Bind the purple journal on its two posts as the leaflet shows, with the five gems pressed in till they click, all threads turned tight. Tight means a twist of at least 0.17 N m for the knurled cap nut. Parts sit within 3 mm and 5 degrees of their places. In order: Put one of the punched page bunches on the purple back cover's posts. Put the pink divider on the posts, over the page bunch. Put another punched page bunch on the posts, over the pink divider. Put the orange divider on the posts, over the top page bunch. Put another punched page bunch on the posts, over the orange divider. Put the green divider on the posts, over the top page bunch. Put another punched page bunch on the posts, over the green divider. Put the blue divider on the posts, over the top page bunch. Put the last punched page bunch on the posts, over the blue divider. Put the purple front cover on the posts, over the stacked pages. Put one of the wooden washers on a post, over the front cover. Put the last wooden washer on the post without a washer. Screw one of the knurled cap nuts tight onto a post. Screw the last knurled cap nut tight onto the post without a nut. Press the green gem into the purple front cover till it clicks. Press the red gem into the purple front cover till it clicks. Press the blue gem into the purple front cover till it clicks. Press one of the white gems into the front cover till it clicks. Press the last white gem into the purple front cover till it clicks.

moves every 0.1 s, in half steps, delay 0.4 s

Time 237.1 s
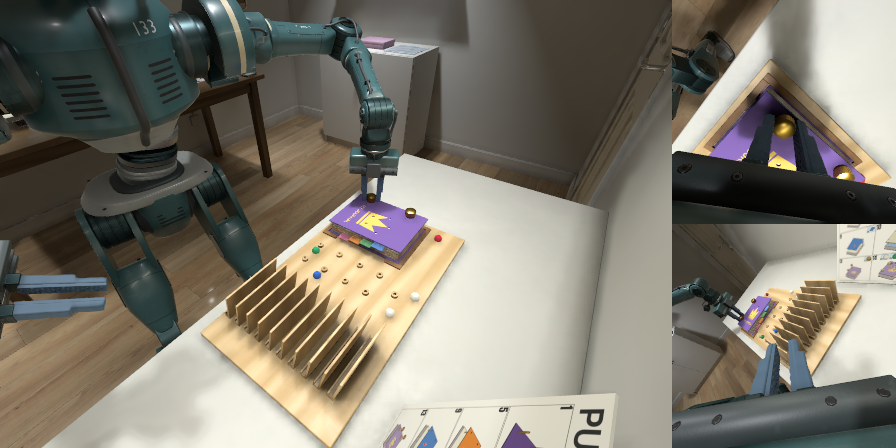C539 R431571310582542538521540411012e313535302 L519615419499600499598500481024e503537489

L502500500498608498500
L502500500498608500500
L502500500498606500500
L502500500496608498500
L502500498496608498500
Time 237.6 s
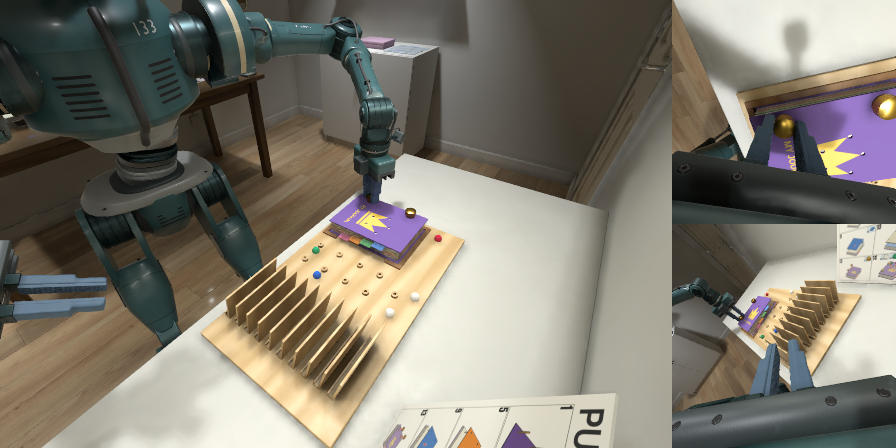C539 R431571310582542538521540411012e313535302 L519615419499600499536499407024e503537489

L500500498498606500500
L500500498498606500500
L500500498496608500500
L500500498496608500500
L500500498498608500500
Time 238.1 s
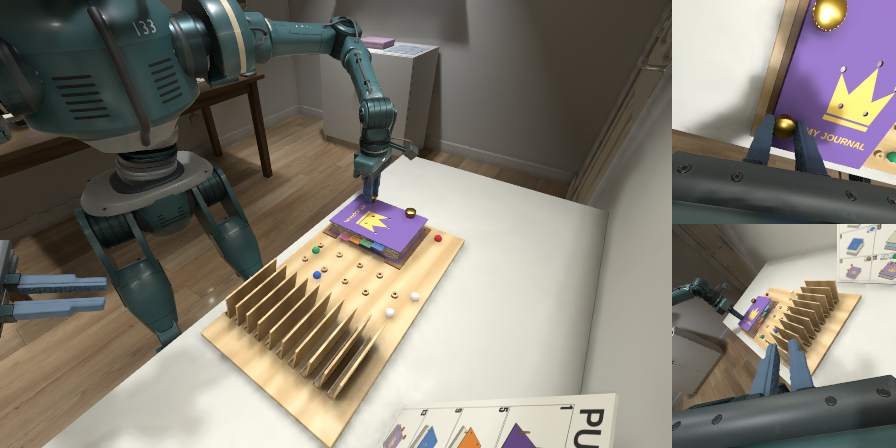C539 R431571310582542538521540411012e313535302 L519615419499600499439499421024e503536489

L500500498498608500500
L500500498498608500500
L500500498498608500500
L500500498498608500500
L500500498496608500500
